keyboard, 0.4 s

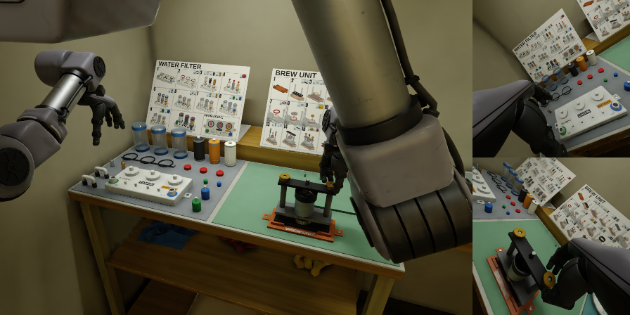R 245 415 648, 1 100 0, -11 0 99, 33, tips 12 23 124, 23 72 125, 5 70 125, -12 41 60, -27 39 54. L -354 333 775, 0 100 0, -18 0 -98, 96, tips 15 12 123, 26 -105 124, 5 -106 125, -16 -106 122, -40 -102 103. Base. Camera 569, 0 47 88, 100 -1 0

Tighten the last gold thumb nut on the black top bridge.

R> x12 thumb 1 5 0 index -1 -6 0 middle 0 -10 0 ring 0 -2 6 little 1 -1 5
